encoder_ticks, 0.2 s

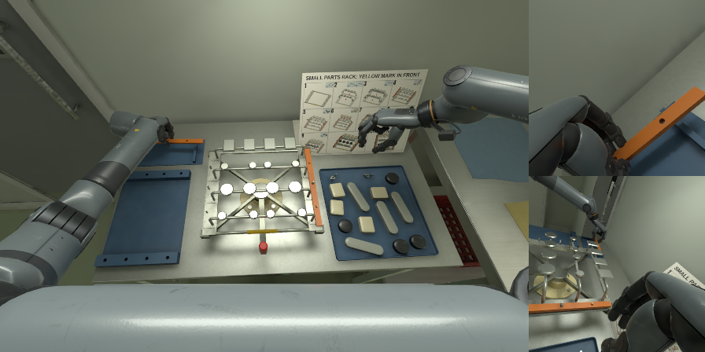R joints 58 86 -79 97 142 -43 -57, 521 -299 229, -14 22 -97, 58 81 10, 22, tips 17 27 124, 25 66 125, 6 66 124, -13 40 67. L joints 28 34 -27 59 37 -39 9, 676 361 64, 1 1 -100, -100 6 -1, 13, tips 17 -31 123, 25 -61 124, 6 -61 125, -13 -40 60. Torso joints 869. Base. Head 0 60. Camera 118 0 752, 50 0 -87, 0 -100 0
2714,3027,1153,3153,3659,1558,1400,22,17,27,124,25,66,125,6,66,124,-13,40,67,2362,2429,1743,2718,2469,1604,2156,13,17,-31,123,25,-61,124,6,-61,125,-13,-40,60,869,0,0,2048,2047,2730

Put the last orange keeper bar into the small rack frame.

2713,3027,1154,3153,3659,1558,1399,22,17,27,123,25,66,125,6,66,125,-13,40,66,2287,2514,1755,2930,2568,1527,2059,0,17,-44,120,25,-55,122,6,-54,122,-13,-41,58,869,0,0,2048,2048,2730
